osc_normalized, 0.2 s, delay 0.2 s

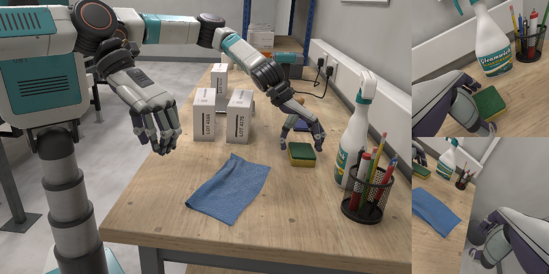R 470 111 1082, 0 0 -100, 89 45 0, 42, tips 15 19 122, 21 76 123, 4 76 123, -12 76 119, -28 78 107. L 478 548 943, 19 -18 -97, -69 -72 -1, 81, tips 15 0 122, 21 -95 122, 4 -96 123, -13 -96 120, -28 -95 102. Camera 920 -108 1319, -73 54 -42, 59 81 0

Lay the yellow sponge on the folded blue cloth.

[0.003, 0.006, 0.000, 0.000, 0.000, 0.002, 0.10, 0.000, 0.000, 0.000, 0.000, 0.000, 0.000, 0.000, 0.000, 0.000, 0.000, 0.000, 0.000, 0.000, 0.000, 0.000, -0.004, 0.007, -0.025, 0.000, 0.000, 0.002, -0.75, 0.000, 0.000, 0.000, 0.000, 0.000, 0.000, 0.000, 0.000, 0.000, 0.000, 0.000, 0.000, 0.000, 0.000, 0.000]
